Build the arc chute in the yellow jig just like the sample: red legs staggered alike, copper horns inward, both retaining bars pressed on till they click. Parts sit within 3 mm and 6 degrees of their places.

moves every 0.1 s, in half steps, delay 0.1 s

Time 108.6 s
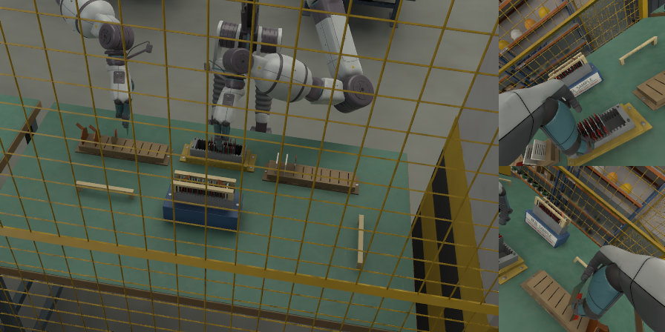C546 R419813609499600500512500401029t522524653i522591655m509555580e345751726 L497825601499600500514501599043t522485653i522399655m508445591e608812648

R562500495501422498500 L565500483
R564500496501420498500 L564498480
R564502496501418498500 L561502483501500498500
R566502496501414498500e526518424 L561502483
R569502495503412499500 L563500482
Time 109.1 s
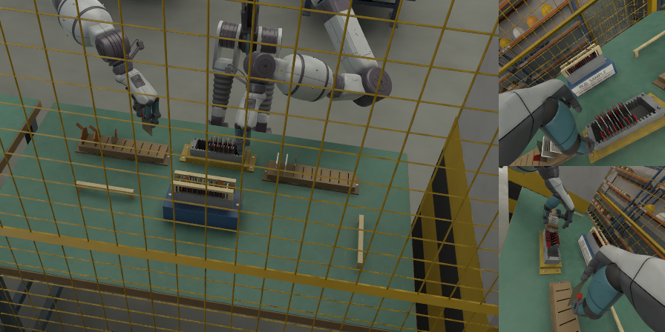C546 R436814608499600499575500433029t522524653i522591655m509555580e348754715 L514825596500600500514500599043t522486653i522399655m508445592e623808654

R576500494503406499500 L568498480e563470525
R584504495503396499500 L573502480e566466529
R587502494504392500500 L575500479500502500500
R587500492504394500500 L575500480
R585500493504396501500e603514367 L572500482
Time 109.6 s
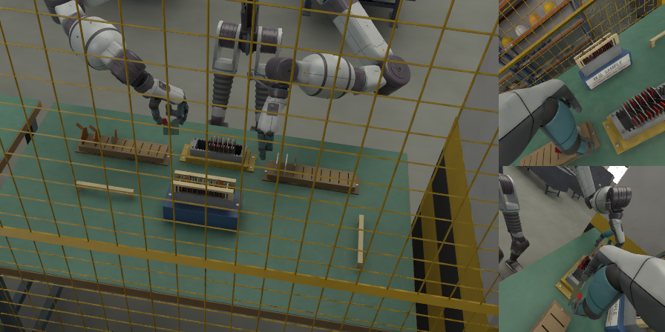C546 R456814607501600499598499518029t522524653i522591655m509555580e362761686 L533825591501600500515500599043t522486653i522399655m508445592e640800662

R579500495504402501500e606502377 L568500482
R574500498503410503500e605498394 L560500485
R565502498503418503500e600498411 L553500487
R557498497501430503500e586480425 L546498488
R546502497501442503500e568456437 L539500490
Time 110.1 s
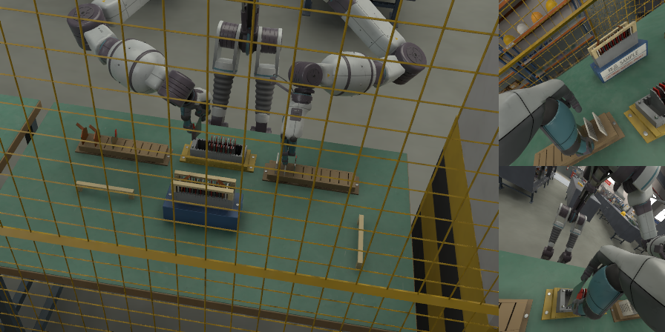C546 R476813605502600502549498587029t522524653i522591655m509555580e388763657 L550825587501600500515500599043t521486653i522399655m508445592e652792670

R535504499501456503500e552450452 L529504492
R522508500501472503500e535464471 L517514496
R511520500499486502500e520488487 L507528499
R503528499e509504495 L503538499
R500532500e504514500 L500540500
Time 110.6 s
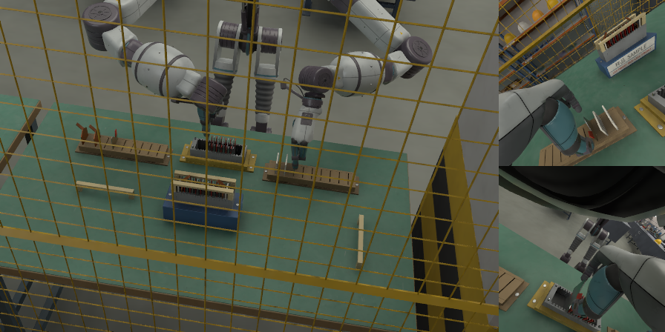C546 R484816605500600502516498599029t522524653i522591655m509555580e400755646 L557828585500600500515500599043t521486653i522399655m508445592e657790674

R498530499e502514501 L498532499
R500516500500500500500 L498516499
R499510502
L502502501
hold
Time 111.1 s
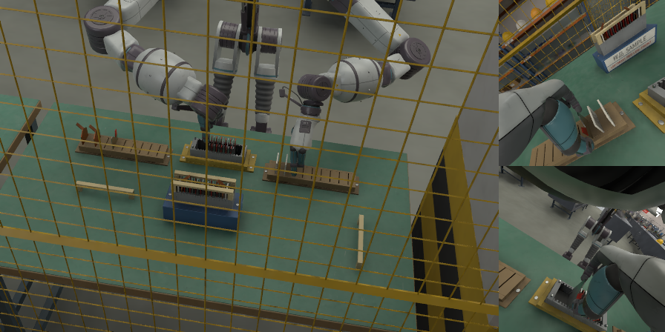C546 R484822605500600503516497599029t522524653i522591655m509555580e401758646 L557835585500600500515500599043t521486653i522399655m508445592e656792675

hold
R502502501 Lt500496500i500503500
R503504499 Lt500493500i500507500
R503508499 Lt500490500i500510500
R500510500 Lt500489500i501511500
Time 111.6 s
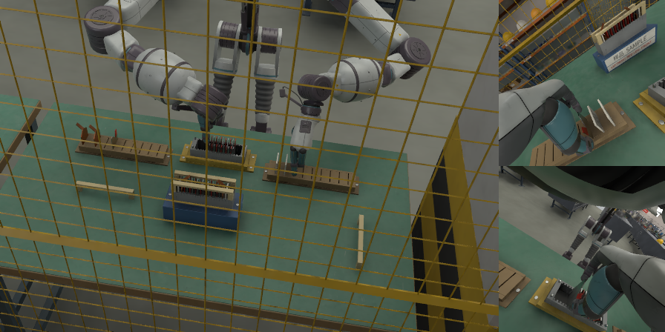C546 R484822605500600503516498599029t522524653i522591655m509555580e401758646 L557835585501600500515500599038t522483654i522402655m508445592e657792676

R500512500 Lt500498499i500503499
R500512500 Lt500495499i500506499m500500497
R500516500 Lm500501496
R499522502 Lt500494499
R499526502 Lt501493499i501506499m500500496
